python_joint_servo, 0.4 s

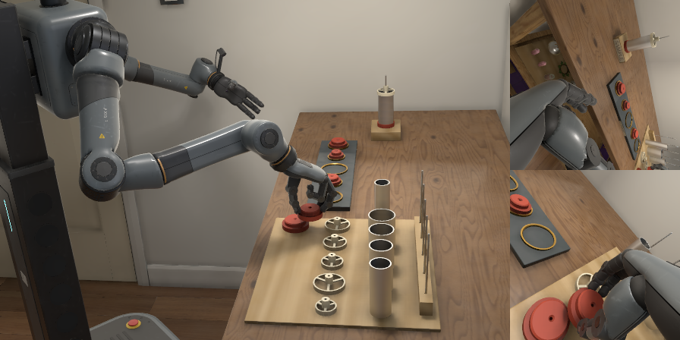R joints -29 33 19 118 28 -61 19, 381 -528 76, -1 0 -100, 92 -40 -1, 42, tips 17 16 124, 26 73 124, 6 76 124, -13 42 57. L joints 42 34 -49 39 -43 67 -161, 632 95 137, -33 -94 3, -68 26 68, 96, tips 17 13 122, 29 -106 123, 6 -107 125, -18 -107 121. Torso joints 680. Base. Camera -513 -1656 821, 50 76 -41, 81 -58 -8
right.servo_j([-0.504, 0.574, 0.324, 2.063, 0.480, -1.065, 0.337])
right.gripper.move(0.042)
right.move_thumb(0.017, 0.016, 0.124)
right.move_index(0.026, 0.073, 0.124)
right.move_middle(0.006, 0.076, 0.124)
right.move_ring(-0.013, 0.042, 0.057)
left.servo_j([0.736, 0.586, -0.855, 0.673, -0.746, 1.166, -2.817])
left.gripper.move(0.096)
left.move_thumb(0.017, 0.013, 0.122)
left.move_index(0.029, -0.106, 0.123)
left.move_middle(0.006, -0.107, 0.125)
left.move_ring(-0.018, -0.107, 0.121)
torso.move(0.680)
base.move(0.000, 0.000, 0.000)

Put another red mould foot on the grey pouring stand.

right.servo_j([-0.280, 0.609, 0.151, 1.981, 0.418, -1.118, 0.371])
right.gripper.move(0.027)
right.move_thumb(0.018, 0.027, 0.122)
right.move_index(0.026, 0.067, 0.123)
right.move_middle(0.006, 0.070, 0.123)
right.move_ring(-0.013, 0.041, 0.057)
